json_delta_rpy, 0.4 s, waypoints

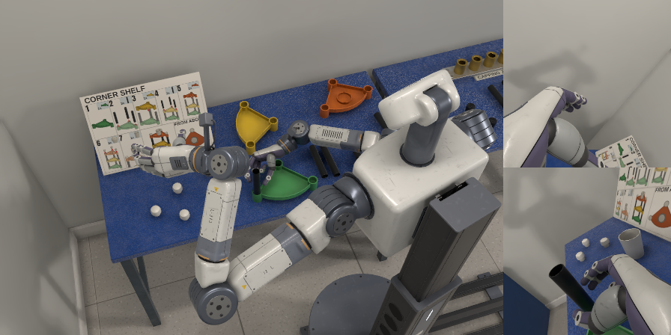R 483 188 99, -61 66 -43, 73 68 0, 38, tips 15 20 124, 23 73 126, 6 74 125, -10 40 65, -21 40 59. L 394 500 617, 89 -9 -45, -11 -99 -3, 96, tips 15 12 123, 21 -106 124, 4 -106 125, -13 -107 122, -28 -104 102. Base. Camera -434 703 1632, 51 -28 -81, -52 -86 -3

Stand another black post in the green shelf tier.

{"right": {"position": {"x": 27.4, "y": -87.0, "z": 27.5}, "rotation": {"roll": -14.9, "pitch": -20.6, "yaw": 10.2}, "thumb": {"thumb_x": 0.1, "thumb_y": 0.0, "thumb_z": 0.0}, "index": {"index_x": 0.0, "index_y": -0.1, "index_z": 0.0}, "middle": {"middle_x": 0.0, "middle_y": 0.1, "middle_z": 0.0}, "ring": {"ring_x": 0.0, "ring_y": 0.0, "ring_z": 1.1}, "little": {"little_x": 0.3, "little_y": -0.5, "little_z": 0.7}}, "left": {"position": {"x": 0.1, "y": -0.2, "z": 0.1}}}
